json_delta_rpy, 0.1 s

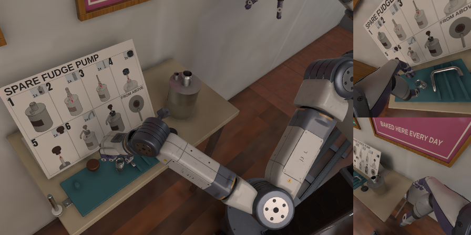R 476 149 356, -33 32 -89, 80 60 -8, 96, tips 15 -12 123, 21 106 124, 4 106 125, -13 107 122, -28 104 102. L 178 730 95, 1 0 -100, -73 -69 0, 38, tips 15 -21 125, 23 -73 126, 6 -73 125, -10 -40 66, -21 -39 59. Base. Camera -247 801 796, 57 -31 -76, -34 -93 13

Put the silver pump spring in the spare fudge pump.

{}
